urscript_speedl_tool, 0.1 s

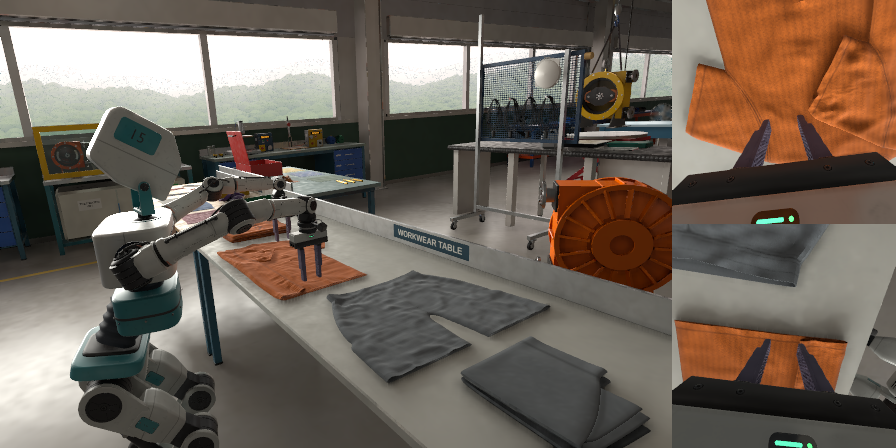R -118 560 1427, 1 100 0, -85 0 -53, 49. L -281 560 1932, 0 100 0, -85 0 -53, 50. Base. Camera 1417, -1 25 97, 100 5 0

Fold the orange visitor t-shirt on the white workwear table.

speedl(in_tool([0.000, 0.000, 0.000, 0.00, 0.00, 0.00]), a=5) # right
rq_move(157) # right
speedl(in_tool([0.000, 0.000, 0.000, 0.00, 0.00, 0.00]), a=5) # left
rq_move(156) # left
set_base([0.143, 0.000, 0.00])
